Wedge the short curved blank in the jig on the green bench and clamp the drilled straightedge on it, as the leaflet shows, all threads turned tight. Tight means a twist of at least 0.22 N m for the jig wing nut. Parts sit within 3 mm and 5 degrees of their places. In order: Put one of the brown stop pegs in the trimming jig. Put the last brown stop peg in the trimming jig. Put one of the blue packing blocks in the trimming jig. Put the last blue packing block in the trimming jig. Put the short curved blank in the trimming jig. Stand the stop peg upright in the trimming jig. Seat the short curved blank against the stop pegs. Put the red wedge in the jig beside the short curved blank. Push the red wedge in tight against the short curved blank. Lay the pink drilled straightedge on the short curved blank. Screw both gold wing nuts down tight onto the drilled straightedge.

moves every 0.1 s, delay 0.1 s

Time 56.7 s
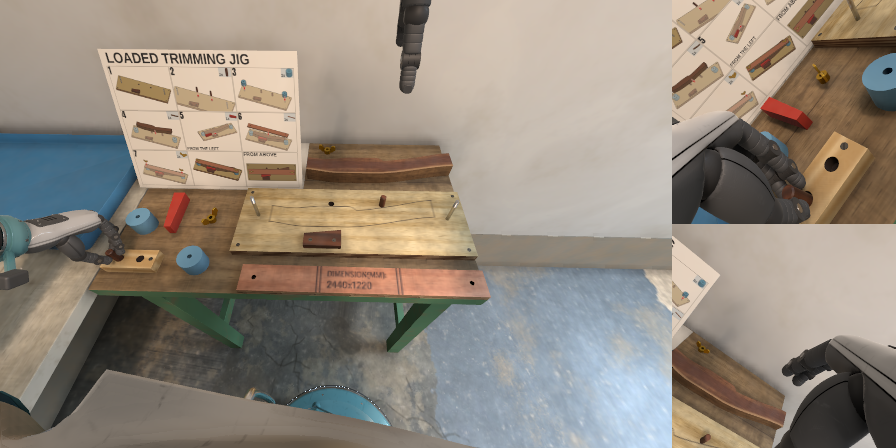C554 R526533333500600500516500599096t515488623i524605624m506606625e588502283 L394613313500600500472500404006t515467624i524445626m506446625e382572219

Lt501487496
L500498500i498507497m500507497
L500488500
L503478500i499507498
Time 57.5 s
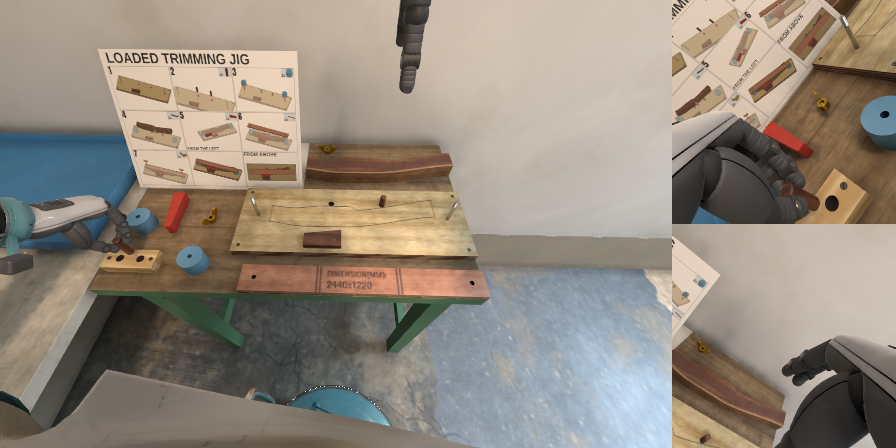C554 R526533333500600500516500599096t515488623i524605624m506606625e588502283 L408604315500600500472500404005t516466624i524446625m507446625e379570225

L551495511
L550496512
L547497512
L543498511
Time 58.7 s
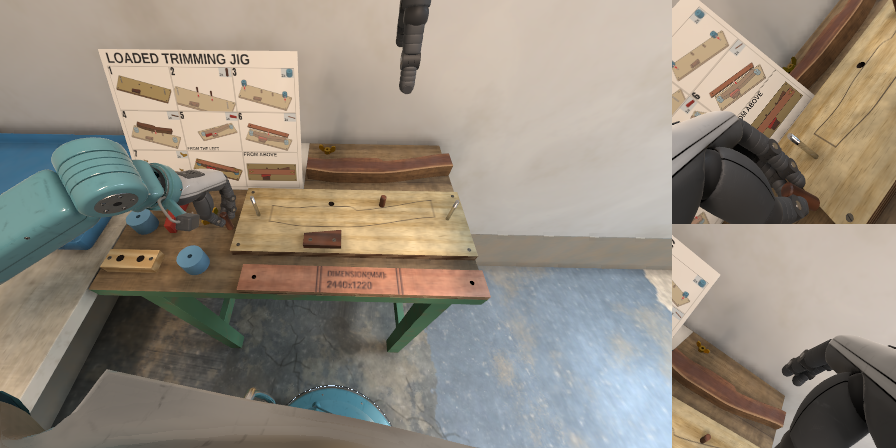C554 R526533333500600500516500599096t515488623i524605624m506606625e589502283 L455602328500600500472500404005t516466624i524446625m507446625e388576269

L550499519
L549499520
L548501520t502488496
L548502521
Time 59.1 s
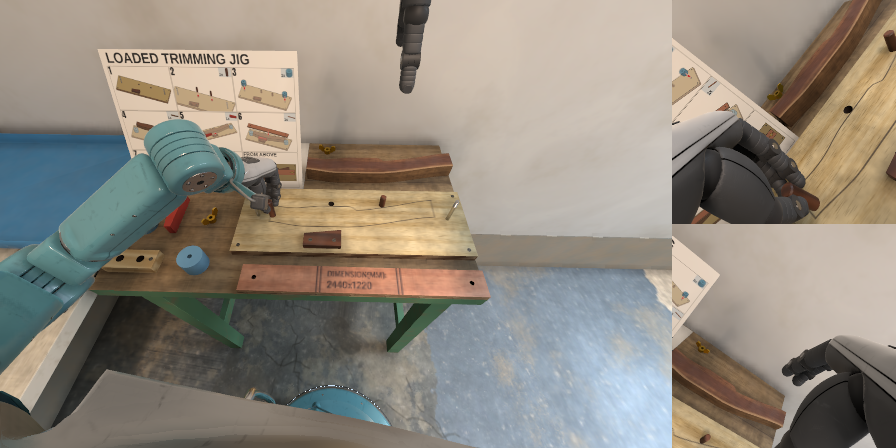C554 R526533333500600500516500599096t515488623i524605624m506606625e588502283 L476601337500600500472499404005t516466624i524446625m507446625e410585285

L547503522500500499500
L546505522
L543507522
L534510518
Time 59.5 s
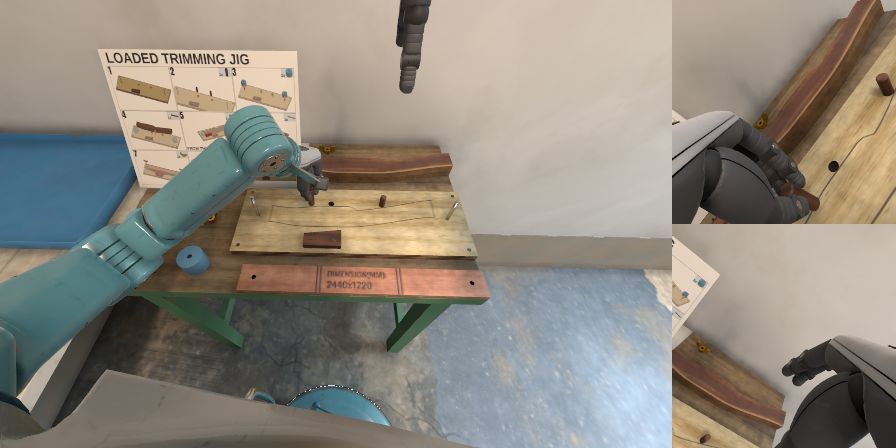C554 R526533333500600500516500599096t515488623i524605624m506606625e588502283 L496603346500600499472499404005t516466624i524445626m507446625e429586295

L523512512
L511509506
hold
hold
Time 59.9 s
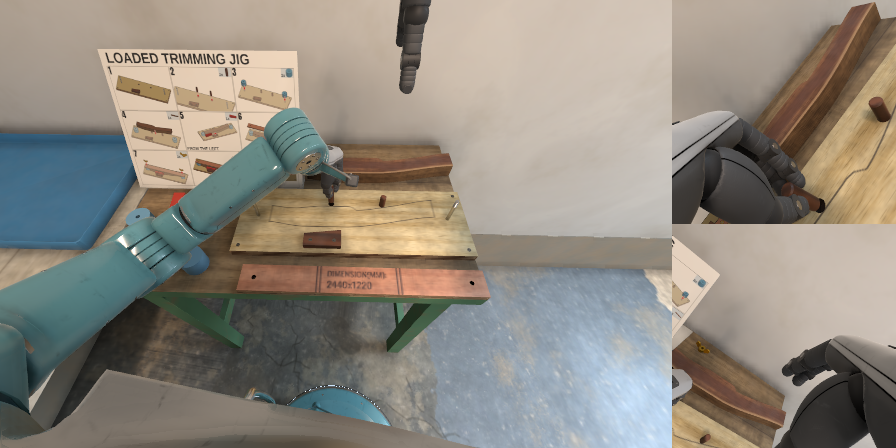C554 R526533333500600500516500599096t515488623i524605624m506606625e588502283 L502607350500600500472500404005t516466624i524445626m507446625e434586296

hold
hold
hold
L500502500501500500500
L500505500502500500500
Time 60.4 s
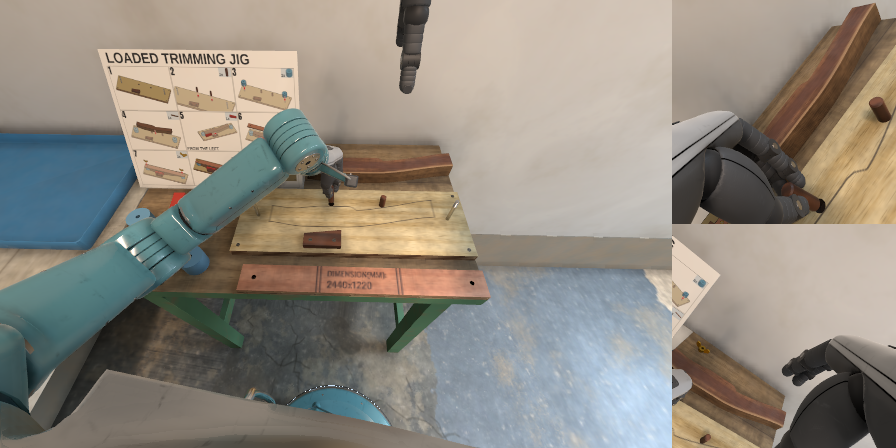C554 R526533333500600500516500599096t515488623i524605624m506606625e588502283 L502607350500600500472500404005t516466624i524445626m507446625e434586295

L500506500503500501500
L500506500503500501500
L500505500
L500505500
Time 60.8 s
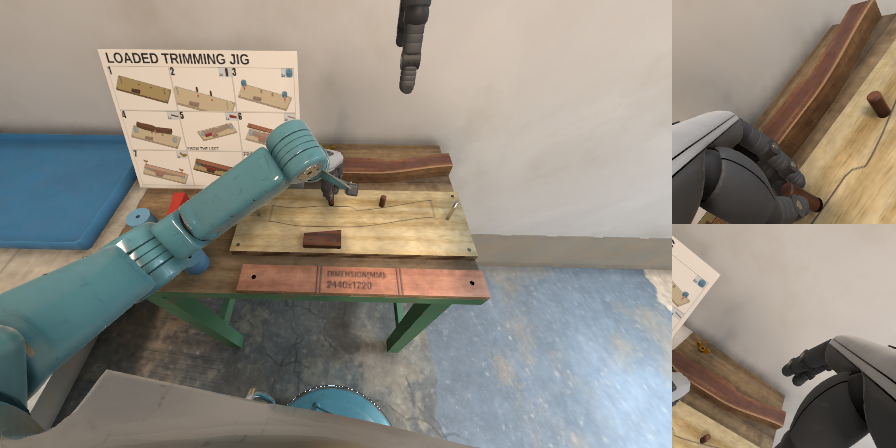C554 R526533333500600500516500599096t515488623i524605624m506606625e588502283 L502609350499600504472504404005t516466624i524445626m507446625e433588294

L500505500
L500505500
L500505500
L500505500
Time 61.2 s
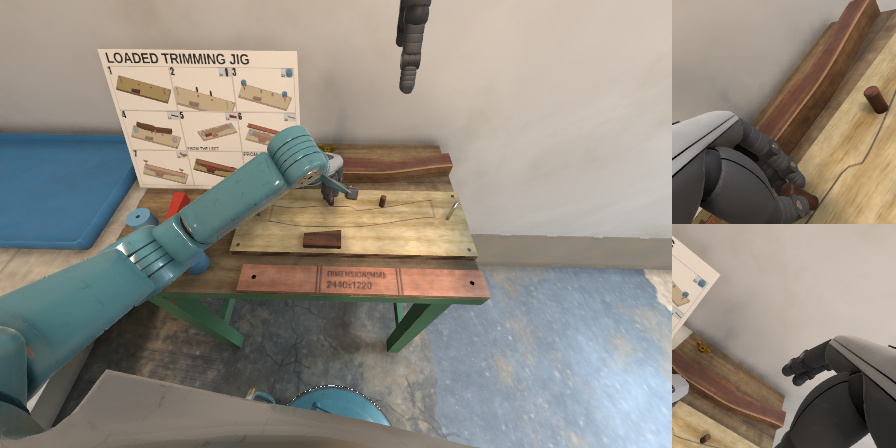C554 R526533333500600500516500599096t515488623i524605624m506606625e588502283 L502612350499600504472503404005t516466624i524445626m507446625e433588293

L500504500
L500504500
L500505500
L500505500
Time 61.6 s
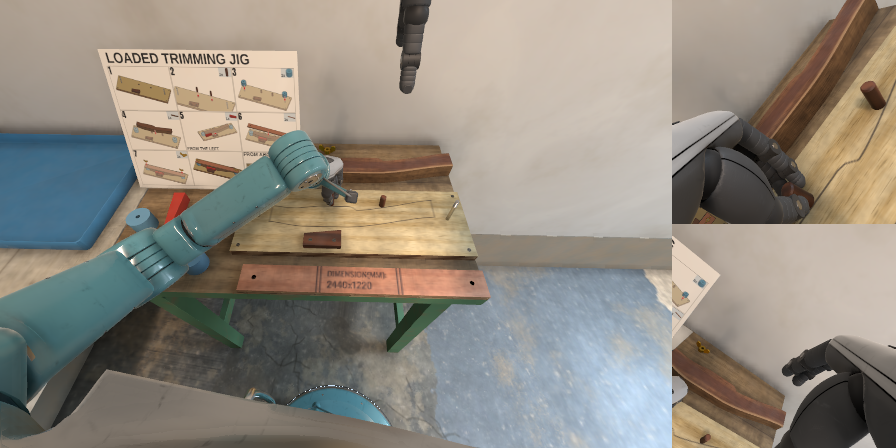C554 R526533333500600500516500599096t515488623i524605624m506606625e588502283 L502613350500600504472503404005t516466624i524445626m507446625e433589293

hold
hold
R510497500 Lt501491497i498505498m499505498
R522495500 L500499500t500497499i499502499m500502499
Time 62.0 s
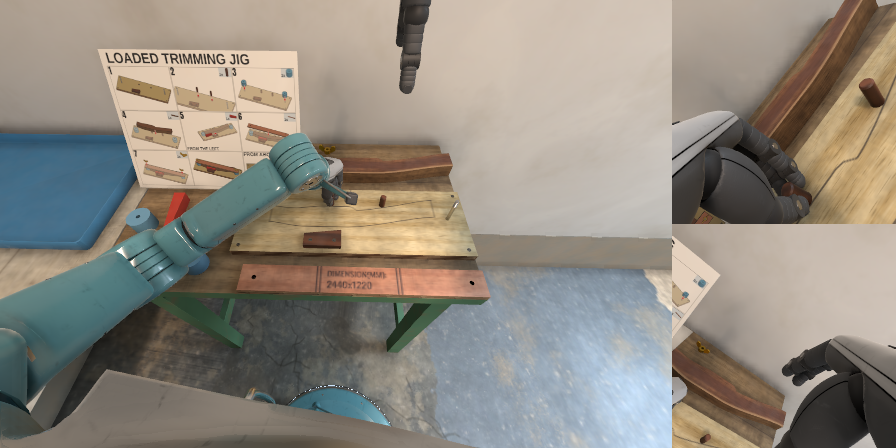C554 R527533333500600500516500599096t515488623i524605624m506606625e590503282 L502614350500600504472504404005t516466624i524445626m507446625e433589293

R535495499 L499490499t500501500i500499500m500499500
R544497498 L495479498500502500500t500501500i500499500m500498500
R549498498 L482474491500506500500t500501500i500498500m500498500e479490504
R550499498 L469475484500510500500t500502500i500498500m500498500
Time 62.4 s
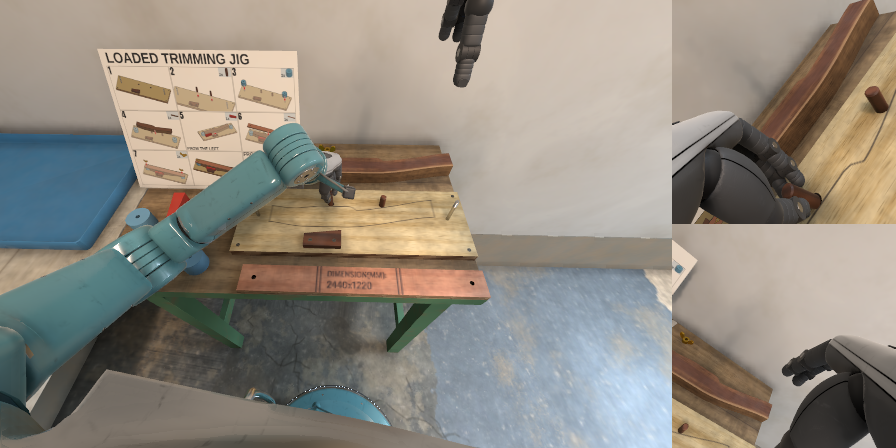C554 R545531333500600500516500599096t515488623i524605624m506606625e603505277 L499607348500600504468504405009t516468624i524443626m507444625e429587294

R549500498e533508478 L460483479499512500500t500506500i500493500m500493500
R549501499 L456490476499514500500t500511500i500487500m500486500
R550502499 L454496475499515500500t499515500i500483500m500483500
R549502499 L454499476499515500500t499517500i500482500m500482500
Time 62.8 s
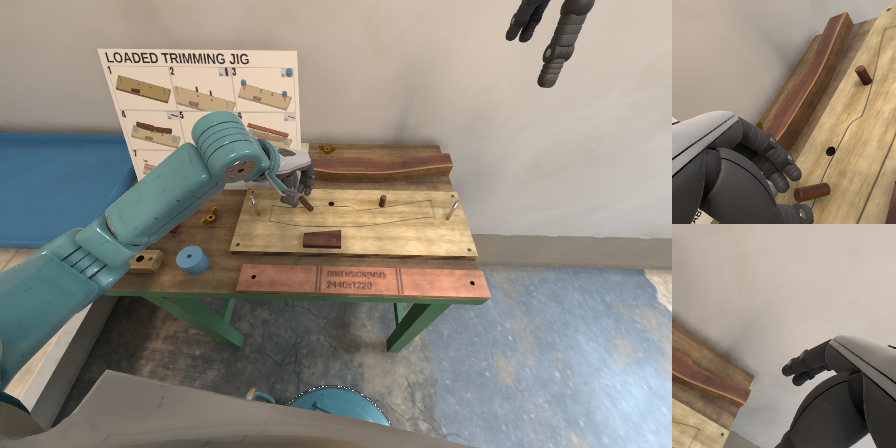C554 R566532332500600500516500599096t515488623i524605624m506606625e617510267 L481602338501600503450503413033t516478624i524431626m507431625e408583286

R549502498 L454502476499515500500t499518500i499483500m499482500
R547503498 L454503475499515501500t500517500i499484500m499483500
R538504499e516507480 L454504475498514501500t500510500
R526503500e510505487 L455505476498514500500t500503500m500495500
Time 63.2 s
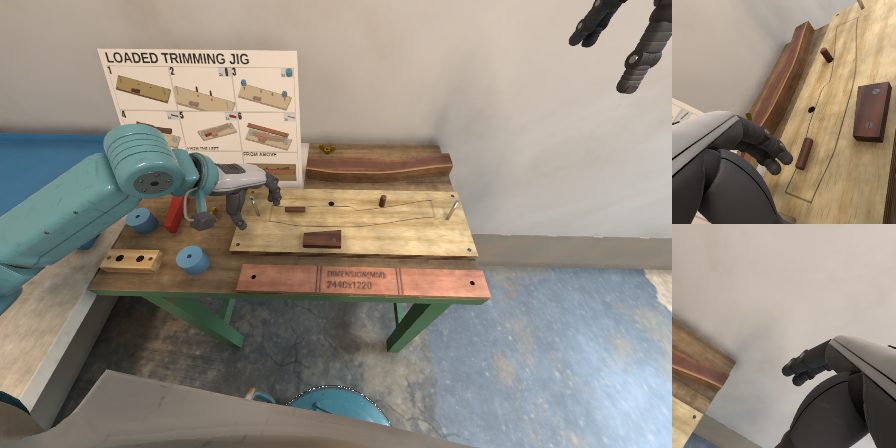C554 R585533332500600500516500599096t515488623i524605624m506606625e626515258 L461603328500600502433502426073t515498624i524410626m506410625e386571270

R513501500e505502493 L456506477499514500500
R505501500 L458507477499514500500
L460508477498514500500
L461508478499514501500e496411491
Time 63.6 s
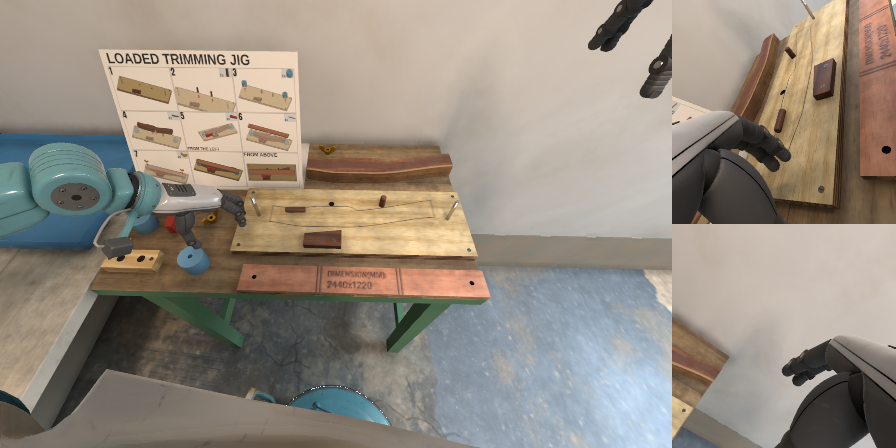C554 R589534332500600500516500599096t515488623i524605624m506606625e627516257 L444606318501600500419501441074t515498624i523409626m506409625e373538258

L464507483500511501500
L471506488500508500500
L482505492
hold
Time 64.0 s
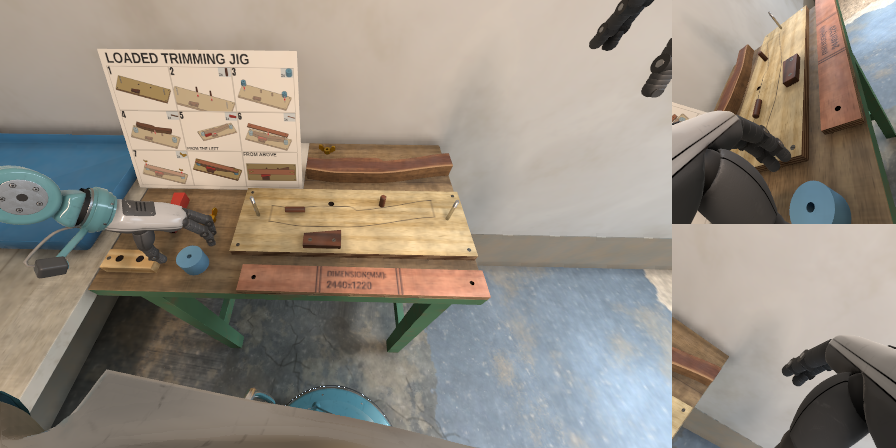C554 R588533332500600500516500599096t515488623i524605624m506606625e627516257 L432609312501600500413500451074t515498624i523409626m506409625e373522255

L499500499
hold
L500500499500501500500t500498500i500499500m500501500
L501504500t500495500i500503500m500505500
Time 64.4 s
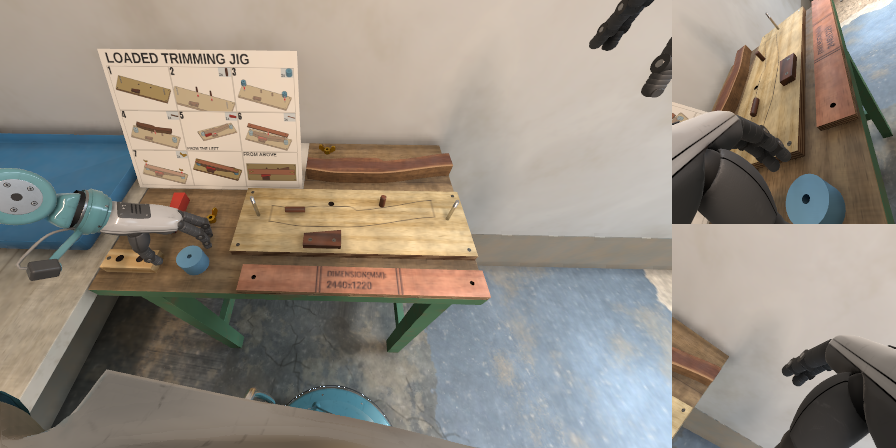C554 R588533332500600500516500599096t515488623i524605624m506606625e627516257 L431609311500600500412500452074t515498624i523409626m506409625e373522254

L502511500t500495500
L501515500t500495500m500505500
L501516500t500495500i500503500m500505500
L501515500t500495500m500505500
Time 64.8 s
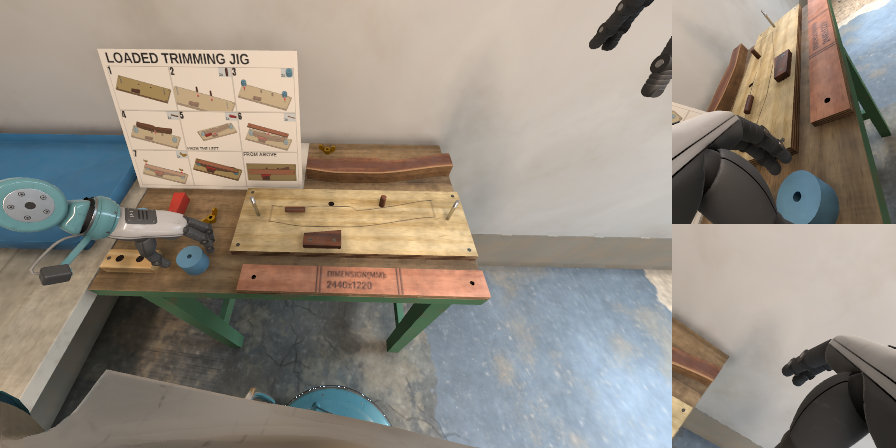C554 R588533332500600500516500599096t515488623i524605624m506606625e627516257 L432614311500600500412500452063t515492624i523412626m506415626e373526256

L500513500t500496500i500503500m500505500
L500508500t500496500i500503500m500505500
Lt500496500i500503500m500505500
Lt500496500i500503500m500505500
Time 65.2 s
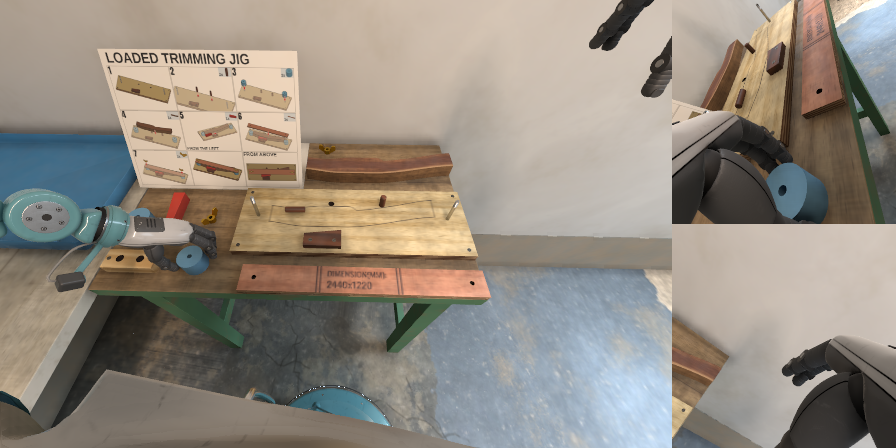C554 R588533332500600500516500599096t515488623i524605624m506606625e627516257 L432618311500600500412500452053t515487624i523416626m506422626e372530256

Lt500496500i500504500m500506500
Lt500496500m500506500
Lt500501500i500504500m500500499
Li500505500m500499499
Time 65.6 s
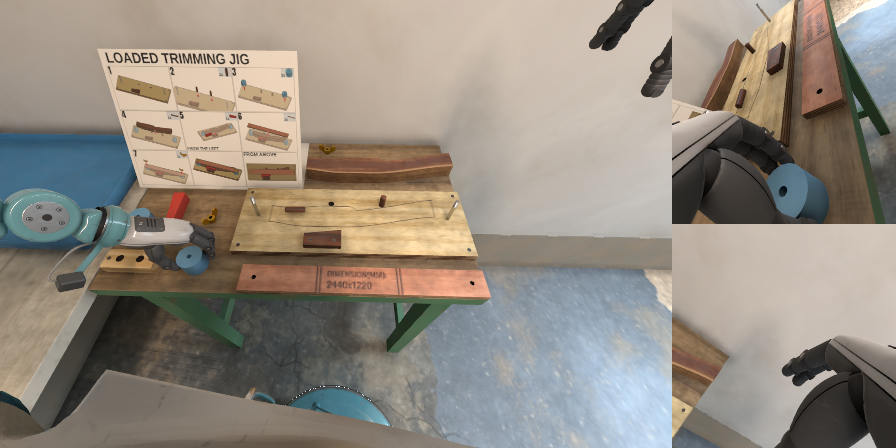C554 R588533332500600500516500599096t515488623i524605624m506606625e627516257 L432618311500600500412500452048t515486625i523420626m506425626e372530256

Li500505500
Li500506500
Li500506500
Lt500498500i500502500
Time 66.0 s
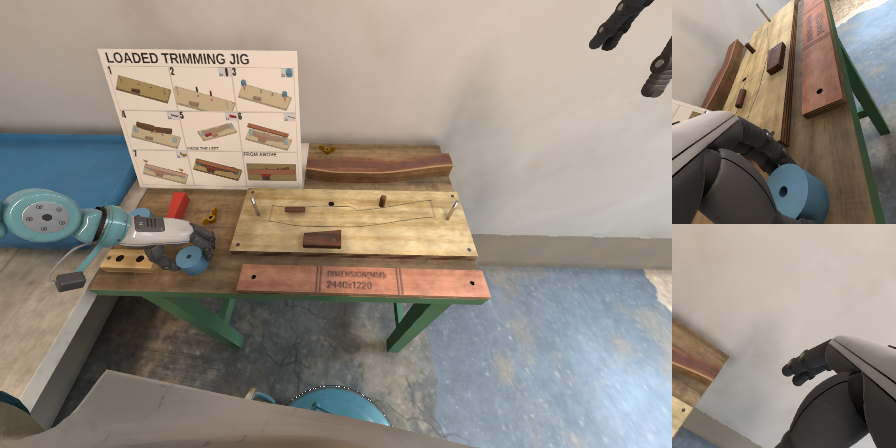C554 R588533332500600500516500599096t515488623i524605624m506606625e627516257 L432618311500600500412500452047t515487624i523426626m506424625e372530256

Lt501490499i500504499m500504499
Lt501482497i500507498m500507498
L504495501t501479497i499510498m500509498
L512487503i499510498
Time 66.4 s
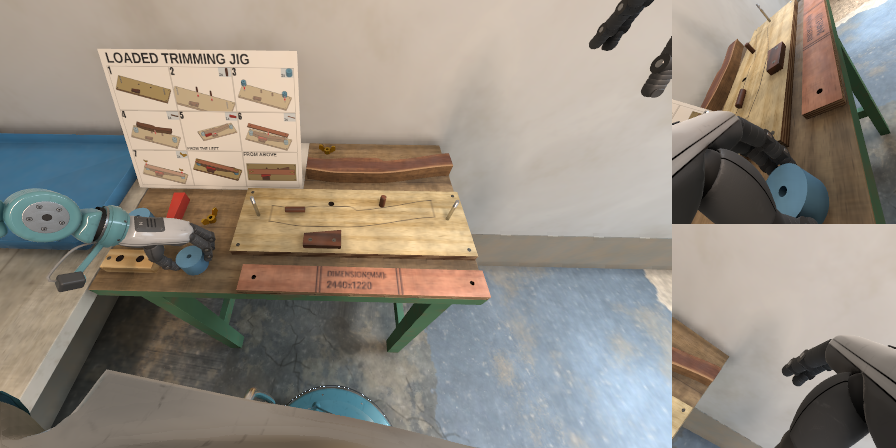C554 R588533332500600500516500599096t515488623i524605624m506606625e627516257 L433617312500600500412500452043t515484624i524426626m506425625e372529256

L526483506t501480497i498512498m500510498
L540484508
L548486511t502480496
L549487513500499500500
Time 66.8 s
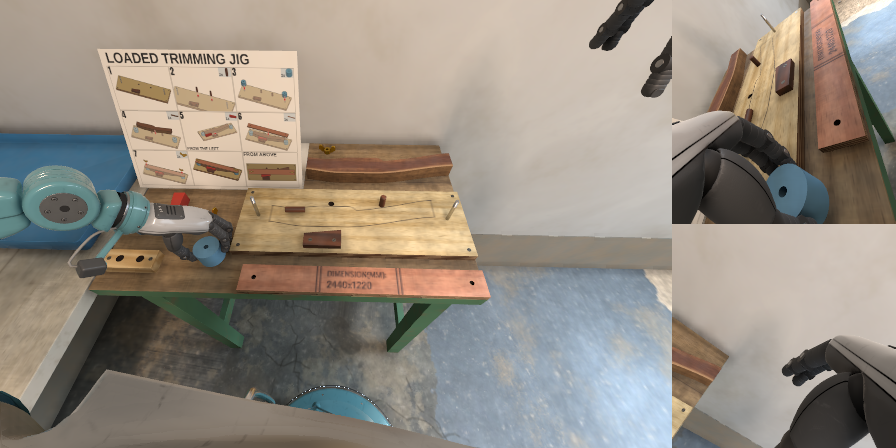C554 R588533332500600500516500599096t515488623i524605624m506606625e627516257 L448610315500600500412500453042t515484624i524427626m506426625e373546259

L550487513
R500500500 L551488511
L552490511
L552491511
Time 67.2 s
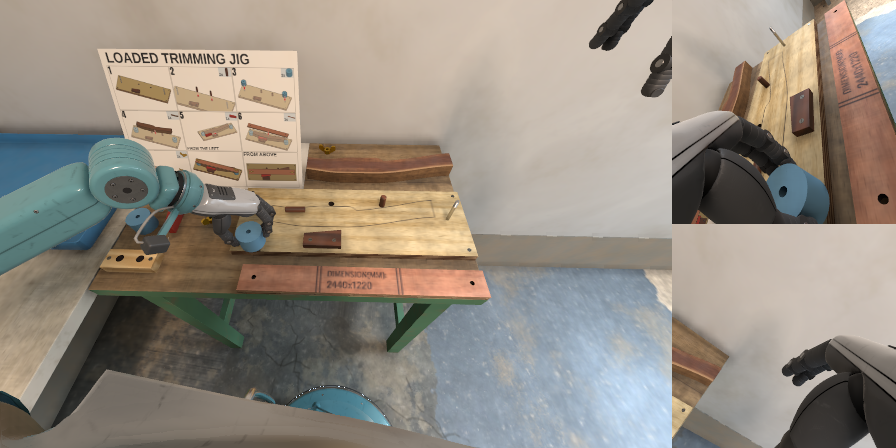C554 R588533332500600500516500599096t515488623i524605624m506606625e627516257 L469605320500600500412500452042t516484624i524427626m506426625e388572273

L552491511
L551491511
L551491511
L552491511
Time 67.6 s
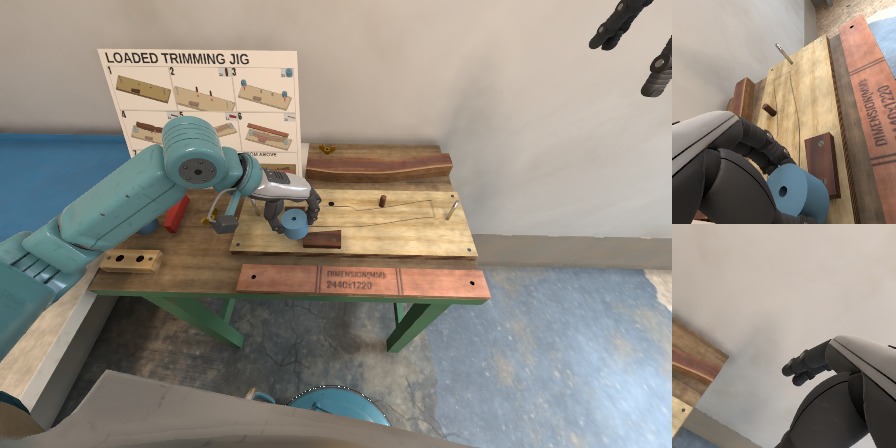C554 R588533332500600500516500599096t515488623i524605624m506606625e627516257 L491602325500600499412499452042t516484624i524427626m506426625e408581288

L552492511
L551492511
L551492511
L551493511
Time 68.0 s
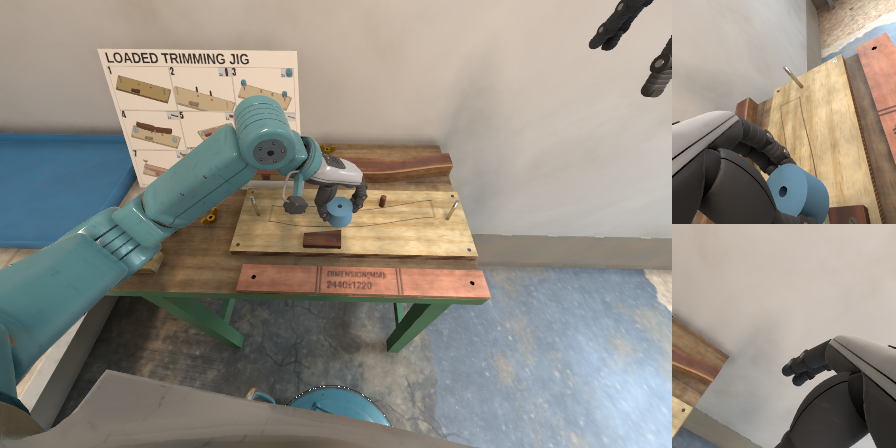C554 R588533332500600500516500599096t515488623i524605624m506606625e627516257 L513598330500600499412499452042t516484624i524427626m506426625e430581299

L552493511
L552493512
L551494512
L551495512
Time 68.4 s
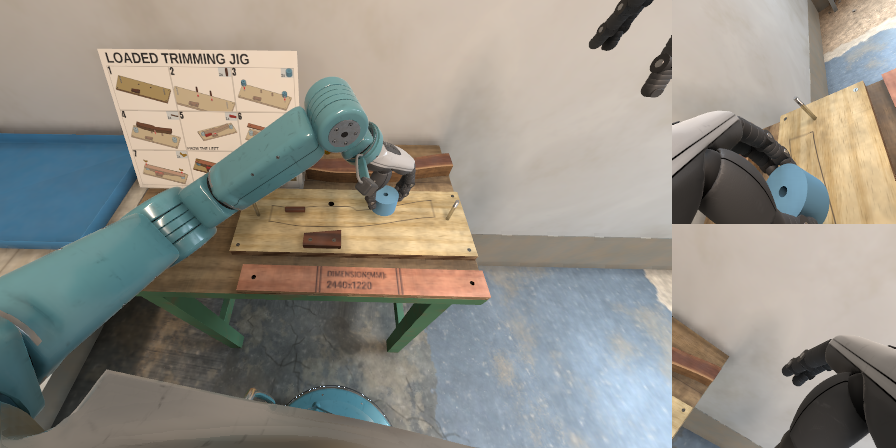C554 R588533332500600500516500599096t515488623i524605624m506606625e627516257 L535595335499600499412499453042t516484624i524427626m506426625e451576304

L552495511
L551496511e543474503
L543499510e533472504
L532502508e524476502
